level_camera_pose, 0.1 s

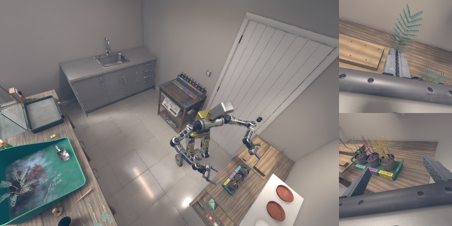R 567 1288 448, 91 26 -33, -35 0 -94, 110. L 1067 1266 650, 64 43 -64, -71 0 -71, 3. Base. Camera 1475, 8 73 68, 99 -11 0
R642822362591526467465500406110 L767816412564543436429500429003 B500500500

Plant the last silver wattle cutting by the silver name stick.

L753816409562543434427500432006
